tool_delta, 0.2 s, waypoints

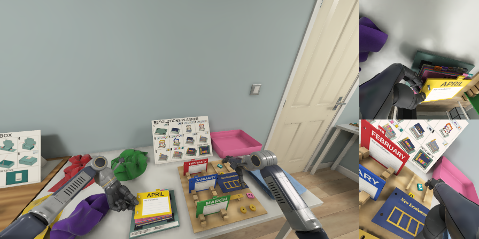R 285 540 468, 0 100 0, -21 0 98, 96, tips 15 -36 106, 21 130 107, 4 130 108, -12 131 105, -30 123 86. L -189 543 322, 91 19 -38, 21 -98 2, 3, tips 15 -38 124, 24 -56 125, 6 -56 125, -10 -43 56, -22 -41 51. Base. Head -12 24. Camera 615, 0 41 91, 100 0 0

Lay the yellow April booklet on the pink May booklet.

R500500500t500500500i500500500m500500500r500500500l499502497 L499502482502500502502t500500500i501498500m500499500r500500500l501501500 B500500500 E500500
